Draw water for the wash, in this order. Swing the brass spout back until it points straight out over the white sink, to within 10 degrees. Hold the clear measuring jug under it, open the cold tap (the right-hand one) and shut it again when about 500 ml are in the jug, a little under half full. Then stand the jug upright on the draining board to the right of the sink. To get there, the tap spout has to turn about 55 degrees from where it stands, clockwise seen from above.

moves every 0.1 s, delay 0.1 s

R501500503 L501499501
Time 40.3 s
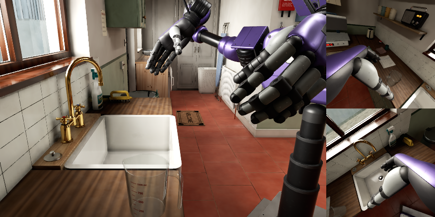C518 R500531539478564427433544560168t526481716i537682718m507683719r478684713l451681680e553499689 L546531391430568523527496596168t526518716i537318718m507317719r478316713l451319680e698530347

R501498503 L501500501
R501498503 L501502501e495519502
L501504501e489530505
Re484507488 L500508501e489533505
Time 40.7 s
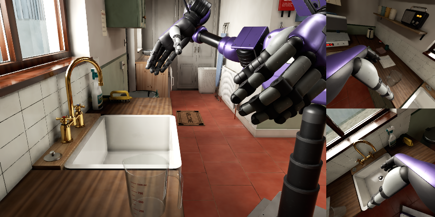C518 R500531539478565427433544560168t526481716i537682718m507683719r478684713l451681680e553499689 L547532391430568523527496596168t526518716i537318718m507317719r478316713l451319680e697532347

Re485507488 L500509502e490532505
Re485509488 L501510502e490534505
Re486509488 L501512502e490536505
Re487509488 L500515501e490538506
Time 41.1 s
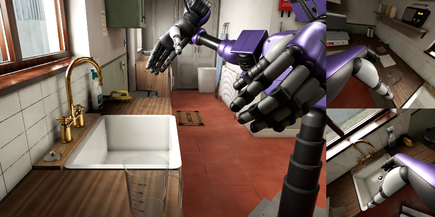C518 R500531539478565427433544560168t526481716i537682718m507683719r478684713l451681680e552502688 L547537391430568523527495596168t526518716i537318718m507317719r478316713l451319680e693545349

R500498502e488508489 L500516501e490539506
R501498502e491506489 L501518501e490540506
Re494504490 L501518501e490541506
R501499501e497502491 L500520502e490541506
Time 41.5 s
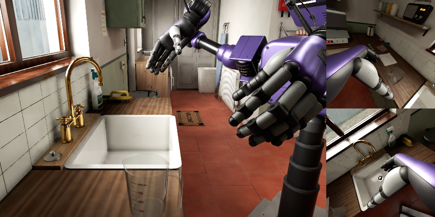C518 R500531540477565427433544560168t526481716i537682718m507683719r478684713l451681680e551508686 L547545391430568523527496596168t526518716i537318718m507317719r478316713l451319680e689559351

Re499501491 L500520502e490540506
Re500501491 L500521501e490541506
Re501501491 L501521501e490541507
Re501501491 L500520501e490541507
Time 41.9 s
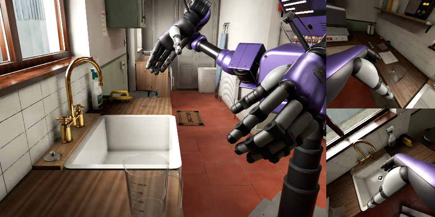C518 R500531539478565427433544560168t526481716i537682718m507683719r478684713l451681680e552511684 L546555391430568523527495596168t526518716i537318718m507317719r478316713l451319680e685576353

R501499501e501501491 L501520502e490540507
Re501500490 L501520502e490539507
Re501500490 L500519501e490538507
Re501501490 L500518501e490536507
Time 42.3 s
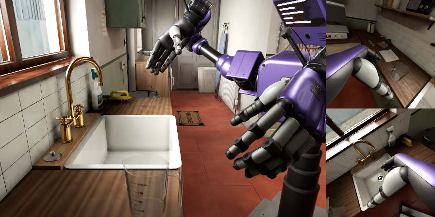C518 R500531539478565427433544560168t526481716i537682718m507683719r478684713l451681680e554515683 L546564391430568523527496596168t526518716i537318718m507317719r478316713l451319680e680592356

Re501501491 L500516502e490535507
R501500501e500501491 L501515502e491533508
R501500501e499500491 L501513501e491531508
Re499499491 L501511501e492528508
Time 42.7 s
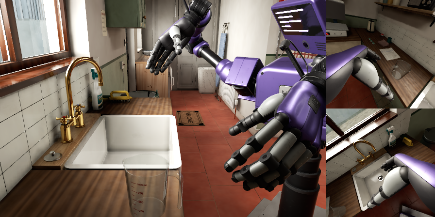C518 R500531539478565427433544560168t526481716i537682718m507683719r478684713l451681680e556518681 L546572391430568523527495596168t526518716i537318718m507317719r478316713l451319680e675605359

Re499497491 L501510502e493526508
R501500501 L500507502e493523509
L501505502e494520509
L501503501e494518510
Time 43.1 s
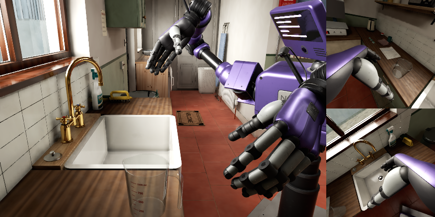C518 R500531539478565427433544560168t526481716i537682718m507683719r478684713l451681680e557521680 L546576391430568523527495596168t526518716i537318718m507317719r478316713l451319680e671615362

Le495515509
hold
L501499501
hold
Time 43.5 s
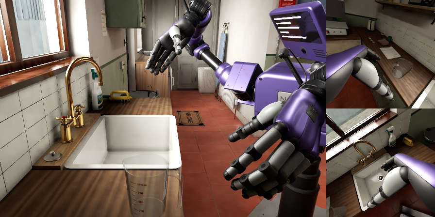C518 R500531539478564427433544559168t526481716i537682718m507683719r478684713l451681680e558522680 L546576391430568523527496596168t526518716i537318718m507317719r478316713l451319680e668619365

hold
hold
Rt525515504i501511496m500504500r500501500
Rt579562496i504531485m500524496r499512497l499503499
Rt601613466i507554466m500547487r497531488l494507496
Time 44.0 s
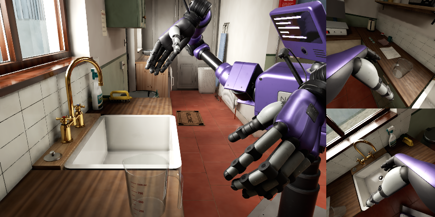C518 R500531539478564427433544559168t545491719i537689716m507687719r478685713l451681680e557522680 L546576391430568523527496596168t526518716i537318718m507317719r478316713l451319680e668619365

Rt565644431i508552462m501562473r493554470l487519486
Rt496632422i506537467m501554467r493549468l483530473
Rt466581450i503516483m501529478r496523482l487522478
Rt472532481i501505493m500513488r498511489
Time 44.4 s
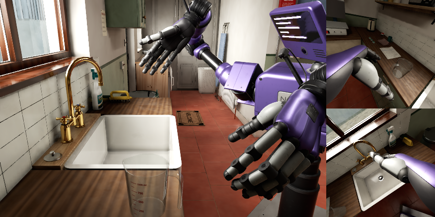C518 R500531539477565427433544560065t623662640i546746677m508760687r471745680l436705662e558521680 L546576391430568523527496596168t526518716i537318718m507317719r478316713l451319680e668619365

R501500501t496500502i495488512m499494506r499504496
Rt495479516i485443539m498437535r501468522l499493505
Rt482456522i483386545m500349518r506384532l507437526
Rt461437513i491367523m503337451r511335474l522378497
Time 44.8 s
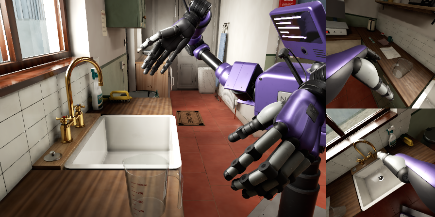C518 R500531539478564427433544559022t602663646i534703709m506718712r471723695l433699666e557522680 L546576391430568523527496596168t526518716i537318718m507317719r478316713l451319680e668619365

Rt445428493i499414501m504396418r511375412l527380439
Rt459449487i502466495m503468443r506450417l509438425
Rt475471493i500493498
Rt486492494i501496499m500499496r500500492l505499490
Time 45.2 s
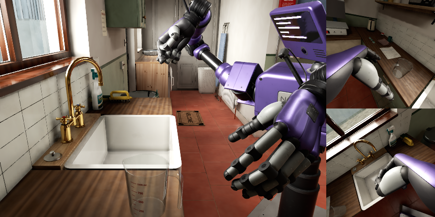C518 R500531539478564427433544559000t548582646i529591720m510577638r483570620l458567613e557522680 L547576391430568523527496596168t526518716i537318718m507317719r478316713l451319680e668619365

Rt495498496i501493498m500499496l503500494 L500499501t500497501i500503501m500503500r500503500l500502501
R496497503501499501500t498499497m500499496 L497500498500501502500t500496501i500505501m500505500r500505500l500503502e508507498
R489495506503497503500t498499498m500500494r500500499 L493501495501502505500t500495501m500505500r500505500e516510494
R480493508505494505500 L487504490502503508500t500495501i500504500m500505500r500505500e524515490
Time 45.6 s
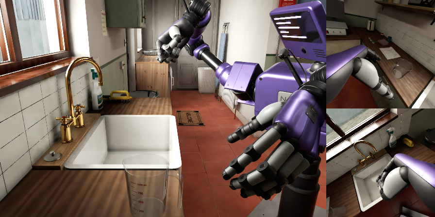C518 R498530540478565427431542559000t538578641i530584718m510576633r483570616l461568604e557522680 L545576391429566523528496596167t527515717i537323720m507321719r478320713l451321681e668619365

R472491511507493506500 L481507486503503511500t500493502i500503501m500502501l500502501e527525493
R462488514510491508500 L476508482504504514500t500499500i500501500m500502500e527537501
R455485517512490511500 L473509479505505517500e527544508
R450484518512489513500 L474509479505504517500
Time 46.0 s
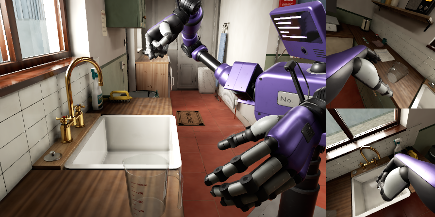C518 R484527545482573434420528553000t537577640i530584718m510576630r483570616l461568604e553525679 L535579385422554531535497594158t527510718i537326720m507325720r478324713l452327684e678627362

R448483519512489514500 L477509481504503515500
R447484519513489515500 L482507486504501514500
R448485516513489515500 L486506489503500511500
R449489512512489516500 L490504491502499508500
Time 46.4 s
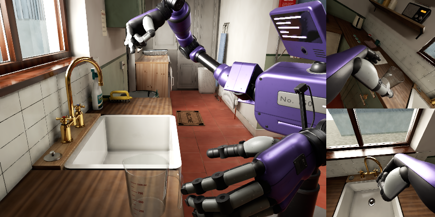C518 R461521554482583447407503536000t537577640i530584718m510576630r483570616l461568604e549527677 L524582378416536541543499590160t527512718i537325720m507325719r478324713l452327684e686640366

R450491510512489516500 L493501494502499506500
R452494508511489516500 L497500498
R454495505511489517500
R454498503511489517500 L501499501500498501500
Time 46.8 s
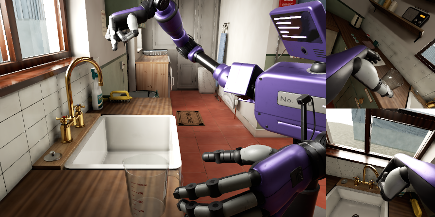C518 R438518558477589461403480513000t537577640i530584718m510576630r483570616l461568604e545526674 L521582375414530542544500590160t527512718i537325720m507325719r478324713l452327684e687645368

R455499501511489516500
R459502498510489515500
R463504495509490515500
R468504495508492514500
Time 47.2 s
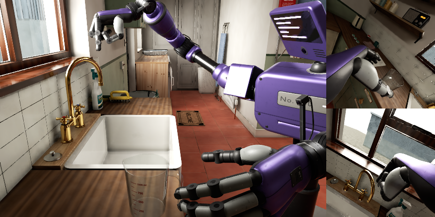C518 R418518558467591474408463487000t537577640i530584718m510576630r483570616l461568604e540526670 L521582375413529540542500591160t527512718i537325720m507325719r478324713l452327684e687646369

R473504496506493512500
R479502497504494510500
R483502498503495509500
R488501498502496507500
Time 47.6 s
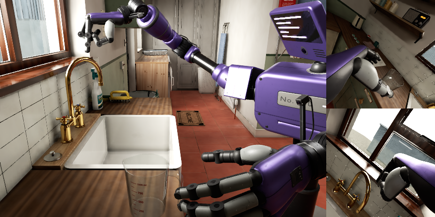C518 R406520557458589481416455471000t537577640i530584718m510576630r483570616l461568604e537527667 L521582376413529540542500591160t527512718i537325720m507325719r478324713l452327684e687646369

R493500499501497505500
R498499500
hold
hold
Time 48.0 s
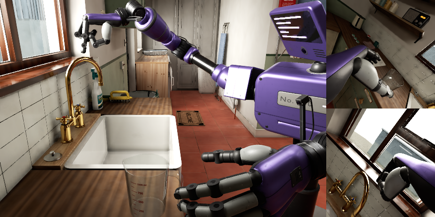C518 R402521556455587482419451467000t537577640i530584718m510576630r483570616l461568604e535528667 L521582376413529541542500591160t527512718i537325720m507325719r478324713l452327684e687646369

hold
hold
hold
R502499502 L501498502
R503498503
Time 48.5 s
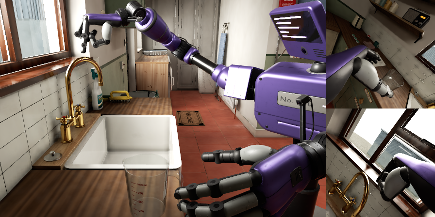C518 R402521556454587481419451467000t537577640i530584718m510576630r483570616l461568604e535530667 L521582375413529541542500591160t527512718i537325720m507325719r478324713l452327684e687646369

L501498502
hold
hold
hold
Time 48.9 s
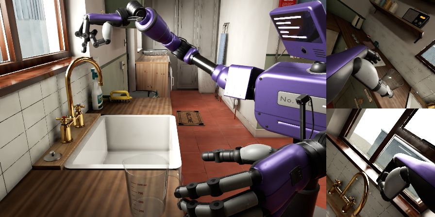C518 R403520556454587481419450467000t537577640i530584718m510576630r483570616l461568604e535530667 L521582376413529541542500591160t527512718i537325720m507325719r478324713l452327684e687646369

R502499502e502481491
Re508472492
Re512467491
Re512465489
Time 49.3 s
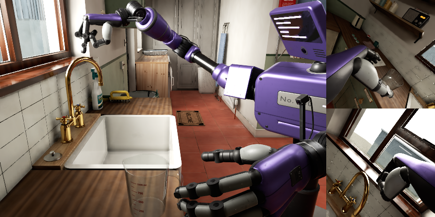C518 R403521556454587481419451467000t537577640i530584718m510576630r483570616l461568604e538526668 L521582376413529541543500591160t527512718i537325720m507325719r478324713l452327684e687646369

Re512466488 L501499501
Re511466486
Re511466484
Re510467482
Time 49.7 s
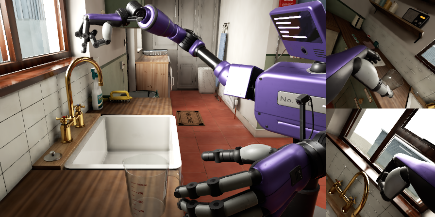C518 R403521556455587481419451467000t537577640i530584718m510576630r483570616l461568604e545515667 L521582376413529541543500590160t527512718i537325720m507325719r478324713l452327684e687646369

Re509468481
Re508468479
R502498502e504474480
Re497485484
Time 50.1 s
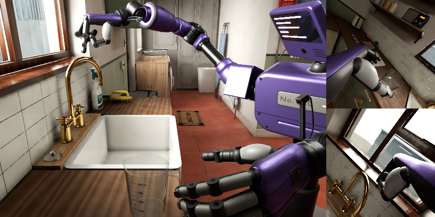C518 R403520556454587481419451467000t537577640i530584718m510576630r483570616l461568604e553503665 L521582376413529541543500591160t527512718i537325720m507325719r478324713l452327684e687646369

hold
hold
hold
hold
R504505500 L497502503t500495500i500505500m500505500r500505500l500502501
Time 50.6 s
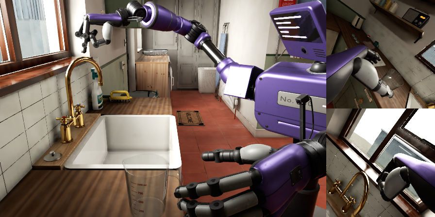C518 R403520556454587481419450467000t537577640i530584718m510576630r483570616l461568604e555501664 L521582376413529541542500591160t527512718i537325720m507325719r478324713l452327684e687646369

R506512498 L492507506
R509520496 L485513509t499495500i500504500m500505500r500505500e493504508
R513523494 L479516512t500493501i500503500r500502500e494499502
R519520491 L476519514t500499500i500499500m500501500e494495499
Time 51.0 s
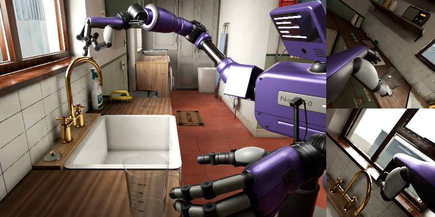C518 R405526555454587481420450468000t537577640i530584718m510576630r483570616l461568604e557501665 L517585378414530541543500590150t527506718i537330720m507330719r478329713l452329685e685647371

R525515488 L474520515i500499500e492493499
R528507483 L474517515e490491499
R527502480 L476513513i500501500e486494505
R524499476 L478510513e482498512
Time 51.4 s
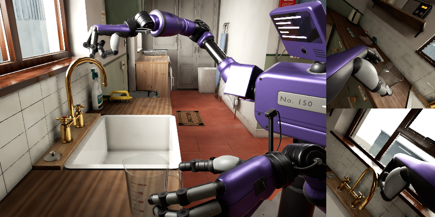C518 R414533549453586480420449468000t537577640i530584718m510576630r483570616l461568604e562499666 L505594384414529541543500590148t527505718i537330720m507331719r478330713l452329685e682643370

R522499474 L478508512e480499514
R519500472e484486475 L479505511
R516499472e474498480 L482502510
R512499475i500499500e473500480 L487500508
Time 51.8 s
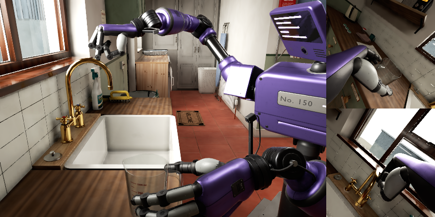C518 R423533537453587482420450468000t537577640i530584718m510576630r483570616l461568604e564492662 L495599389414529541543500590148t526505718i537331720m507331719r478330713l452329685e675642374

R508499479i500499500 L492500506
R506499483i500499500 L497499503
R504498489
hold
